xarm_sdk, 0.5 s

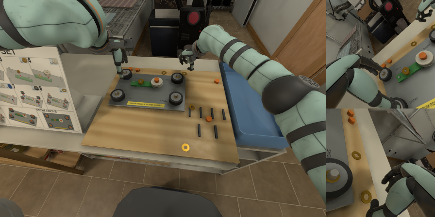R 724 -22 51, 0 1 -100, 77 64 0, 23, tips 13 14 91, 13 63 91, 5 37 62. L 528 198 183, 0 0 -100, -99 -17 0, 69, tips 13 2 105, 18 -80 106, 3 -80 106. Base. Head 7 42. Camera 196 11 444, 56 9 -82, 12 -99 -3
right.set_servo_cartesian([723.8, -22.4, 50.8, 179.8, -0.2, 129.9])
right.set_gripper_position(244)
right.move_thumb(12.9, 14.3, 90.8)
right.move_index(13.5, 63.4, 91.4)
right.move_middle(5.0, 36.7, 62.0)
left.set_servo_cartesian([528.4, 198.0, 183.4, -179.8, -0.1, -80.2])
left.set_gripper_position(726)
left.move_thumb(12.9, 1.6, 104.9)
left.move_index(17.7, -79.6, 105.6)
left.move_middle(3.3, -80.1, 105.6)
base.move(0.0, 0.0, 0.0)
head.move(7.3, 41.8)

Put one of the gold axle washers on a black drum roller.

right.set_servo_cartesian([725.0, -22.4, 16.7, 179.8, -0.1, 129.9])
right.set_gripper_position(250)
right.move_thumb(13.3, 14.6, 90.6)
right.move_index(13.4, 63.5, 91.3)
right.move_middle(5.0, 36.7, 61.9)
left.set_servo_cartesian([528.7, 198.2, 183.1, -179.8, -0.1, -80.2])
left.set_gripper_position(724)
left.move_thumb(13.0, 0.8, 104.9)
left.move_index(17.7, -79.8, 105.6)
left.move_middle(3.4, -79.4, 105.6)
